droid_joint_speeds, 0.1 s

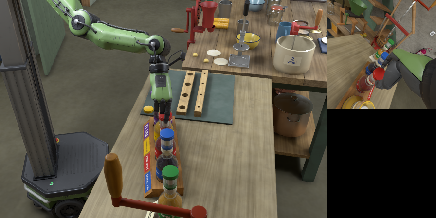R joints 40 46 40 -75 68, 474 -691 235, 0 0 -100, -11 -99 0, 28, tips 15 17 124, 15 75 125, 6 45 63, -10 43 56. Torso joints 869. Base. Camera 306 -1609 941, 14 79 -59, 98 -18 -1

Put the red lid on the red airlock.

[0.05, 0.04, 0.09, -0.17, 0.02, 0.66, -0.001, -0.021, 0.000, -0.001, 0.023, 0.000, 0.000, -0.005, 0.015, 0.000, -0.001, 0.010, 0.000, 0.000, 0.000, 0.00]
